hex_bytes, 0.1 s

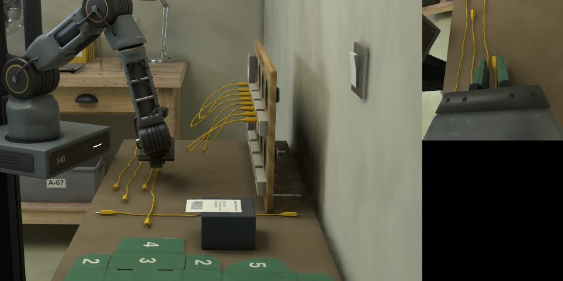R -144 519 1859, -4 51 86, 100 0 5, 18. Base. Camera 568, 0 25 97, 100 -1 0

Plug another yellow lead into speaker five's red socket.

7E57FE8717F7800807CED800800800
